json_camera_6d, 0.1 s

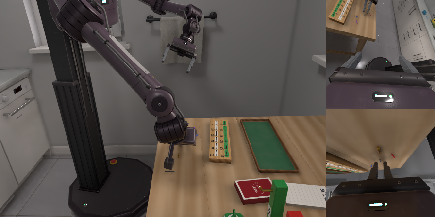R 62 108 839, 21 27 94, -97 -4 23, 15. L 57 -195 1119, -37 87 -32, -92 -39 0, 110. Camera 489, -6 -90 -44
{"right": {"position": [0.062, 0.108, 0.839], "rotation": [-0.102, 0.962, -0.253, -0.972, -0.043, 0.230], "gripper": 0.015}, "left": {"position": [0.057, -0.195, 1.119], "rotation": [0.127, -0.294, -0.947, -0.922, -0.387, -0.003], "gripper": 0.110}}

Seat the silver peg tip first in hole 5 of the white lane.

{"right": {"position": [0.063, 0.114, 0.841], "rotation": [-0.098, 0.962, -0.254, -0.974, -0.041, 0.222], "gripper": 0.015}, "left": {"position": [0.058, -0.195, 1.119], "rotation": [0.126, -0.295, -0.947, -0.922, -0.386, -0.002], "gripper": 0.110}}
